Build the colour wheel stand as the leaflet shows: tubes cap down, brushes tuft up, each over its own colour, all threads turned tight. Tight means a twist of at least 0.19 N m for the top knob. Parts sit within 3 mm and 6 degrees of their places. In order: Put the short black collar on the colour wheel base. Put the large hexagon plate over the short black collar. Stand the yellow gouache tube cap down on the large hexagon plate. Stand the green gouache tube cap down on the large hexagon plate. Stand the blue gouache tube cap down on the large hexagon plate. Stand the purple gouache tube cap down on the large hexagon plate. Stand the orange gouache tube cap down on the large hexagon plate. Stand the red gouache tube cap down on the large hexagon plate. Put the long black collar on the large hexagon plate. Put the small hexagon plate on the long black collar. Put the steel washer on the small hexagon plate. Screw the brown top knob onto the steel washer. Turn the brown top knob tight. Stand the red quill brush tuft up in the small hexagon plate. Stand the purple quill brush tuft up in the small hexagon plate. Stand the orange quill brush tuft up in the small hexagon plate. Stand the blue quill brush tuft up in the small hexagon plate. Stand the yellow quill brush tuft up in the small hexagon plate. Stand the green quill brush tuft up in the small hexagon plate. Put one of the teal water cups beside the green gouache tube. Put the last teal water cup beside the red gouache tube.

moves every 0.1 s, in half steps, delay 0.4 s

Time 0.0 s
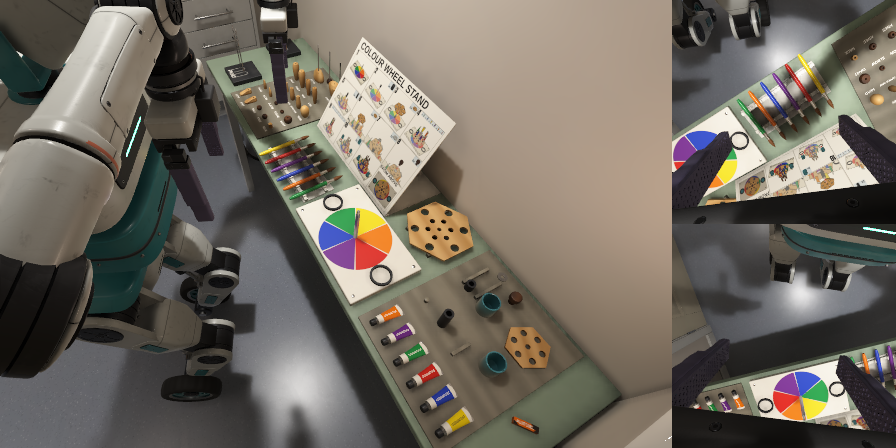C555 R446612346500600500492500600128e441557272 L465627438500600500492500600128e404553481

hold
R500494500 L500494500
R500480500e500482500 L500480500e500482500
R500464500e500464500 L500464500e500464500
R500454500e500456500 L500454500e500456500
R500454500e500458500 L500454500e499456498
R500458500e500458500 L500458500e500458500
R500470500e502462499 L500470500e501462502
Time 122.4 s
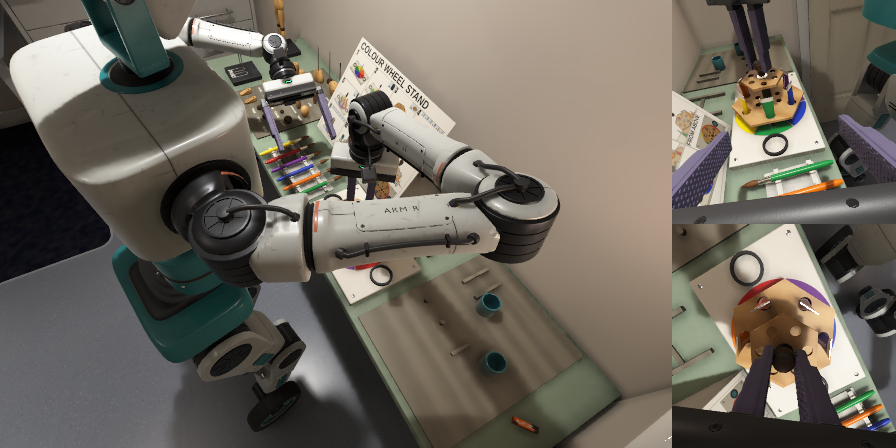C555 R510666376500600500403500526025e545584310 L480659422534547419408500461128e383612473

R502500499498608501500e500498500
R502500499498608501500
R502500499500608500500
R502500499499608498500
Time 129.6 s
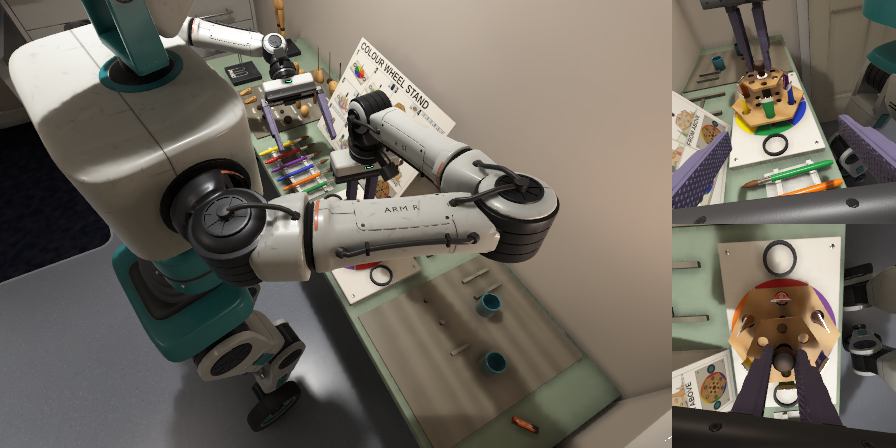C555 R511666376500600500404500472025e545584311 L480659422534547419408500461128e383612473

R500500500500546500500
R500500500500592500500e500496500
R500500500500606500500
R500500500500606500500
R500500500500608500500
R502500499500608500500e500498497
R502500499500608500500
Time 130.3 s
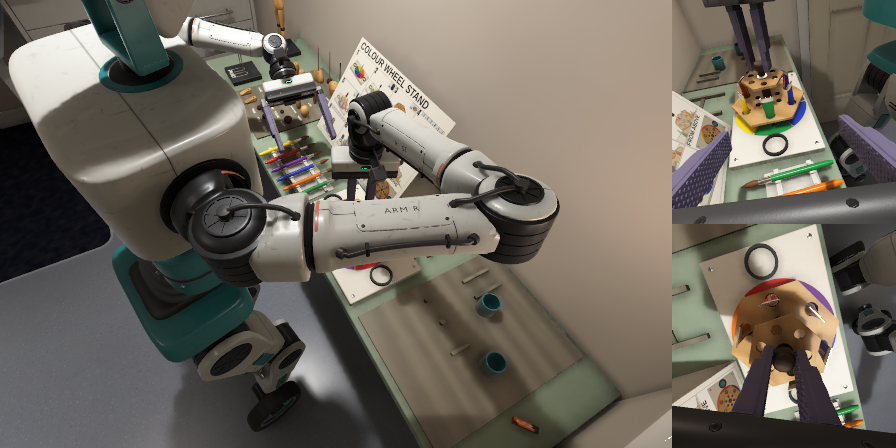C555 R511666376500600500400500506025e545584311 L480659422534547419408500461128e383612473

R502500499500608500500
R502500499500608500500
R502500499500608500500e500496500
R502500499500608500500
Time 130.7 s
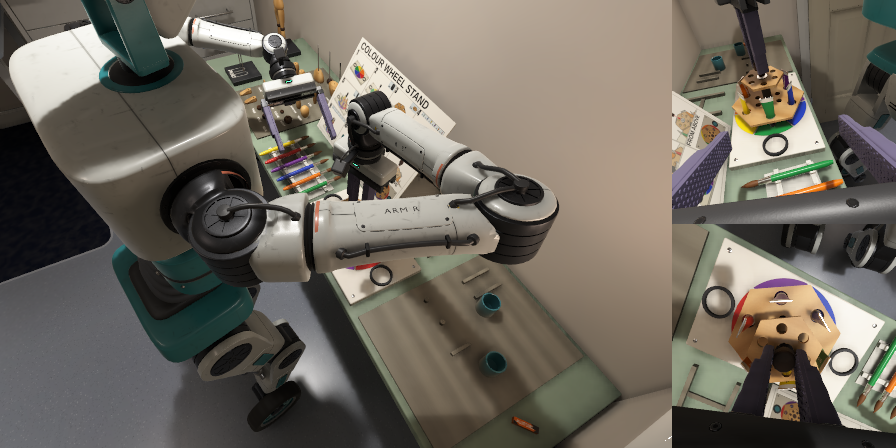C555 R510666376500600500436500577025e545584311 L480659422534547419408500461128e383612473

R502500499500608500500
R502500499500608500500
R502500499500608500500e500498497
R502500499500608500500
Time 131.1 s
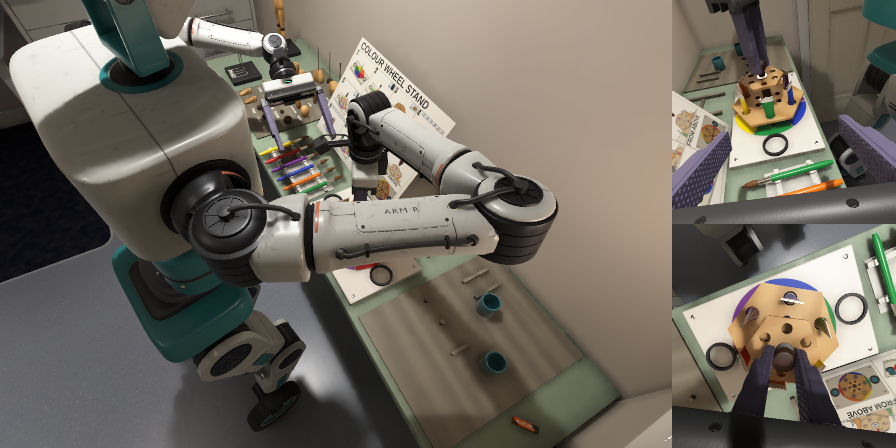C555 R510666376500600500513500599025e545585311 L480659422534547419408500461128e383612473

R502500499500608500500
R500500497500608500500
R500500497500608500500e500498500
R500498497500608500500
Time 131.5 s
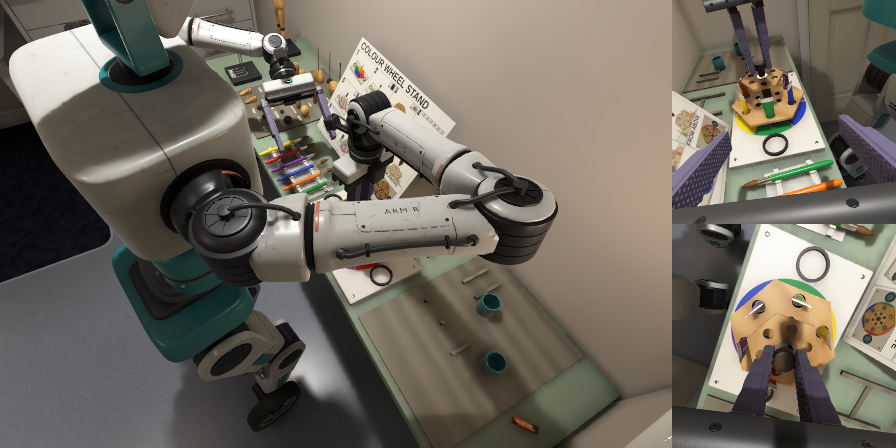C555 R510666376500600500581500558025e545585311 L480659422534547419408500461128e383612473

R500498497500608500500
R500498497498608501500
R500498497498608501500e500498497
R499498498500608500500
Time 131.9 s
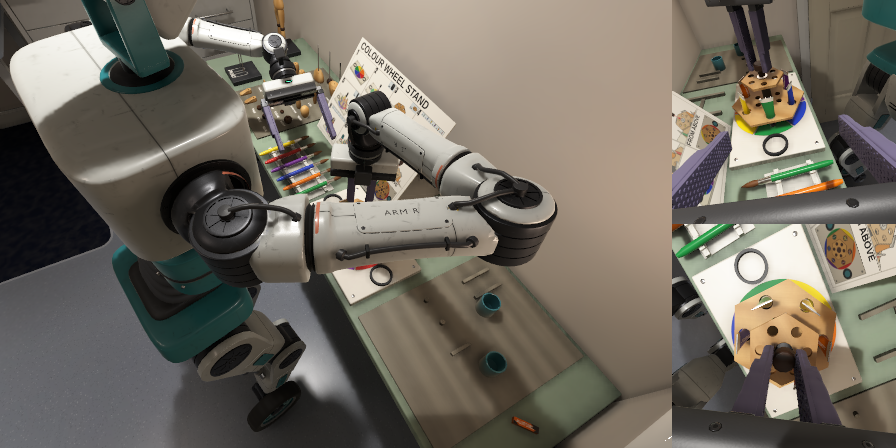C555 R511666376500600500598500480025e545585310 L480659422534547419408500461128e383612473

R499498498500608500500
R499498498500608500500
R499498498500608500500e500496500
R499498498500608500500
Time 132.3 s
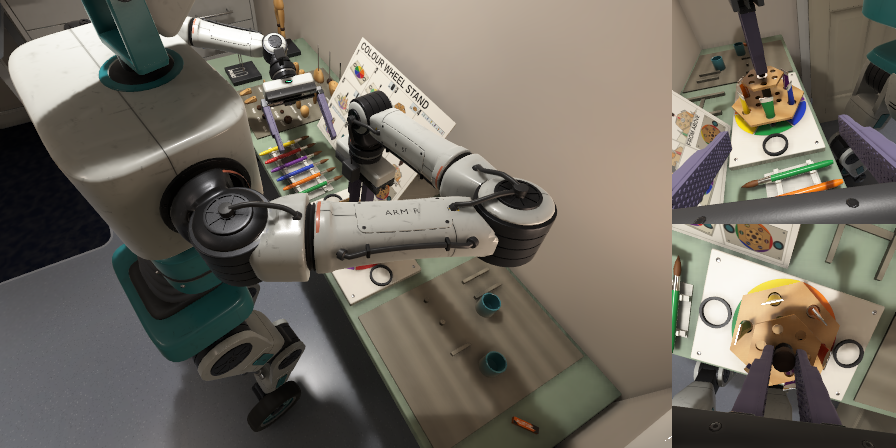C555 R511666376500600500552500414025e545586310 L480659422534547419408500461128e383612473

R500498500500600500500
R500498500500562500500
R500498500500522500500
hold
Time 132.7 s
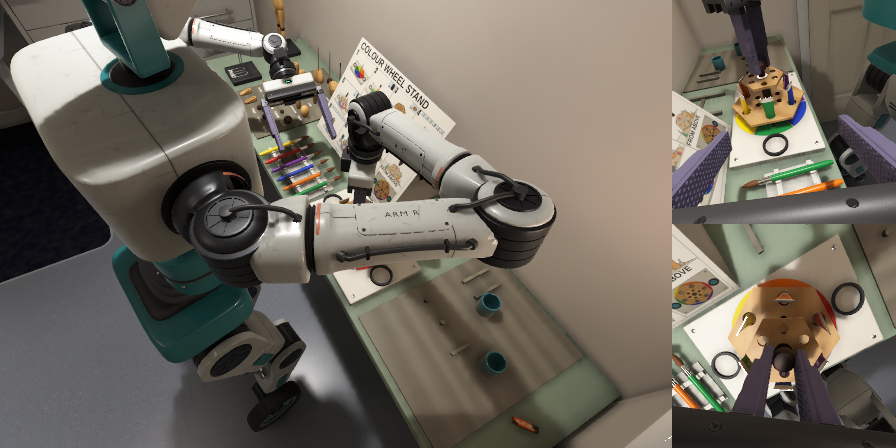C555 R511666376500600500472500404025e545586310 L480659422534547419408500461128e383612473

hold
R500498500500500500510
R500498500500500500509
hold
